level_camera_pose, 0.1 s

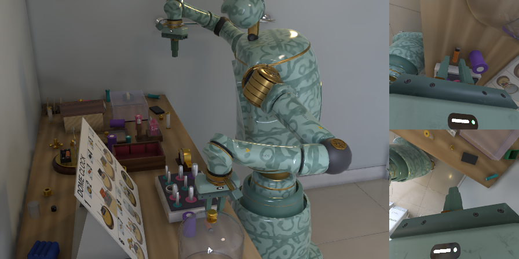R -82 461 1817, 1 100 -1, -84 1 54, 0. L 61 680 942, -5 99 15, -96 -1 -26, 23. Base. Camera 1493, 1 42 91, 100 -1 0
R479615704501600499416501554000 L515670485495599515404499474023 B500500500

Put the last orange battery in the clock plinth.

L515672485495599515404499472023
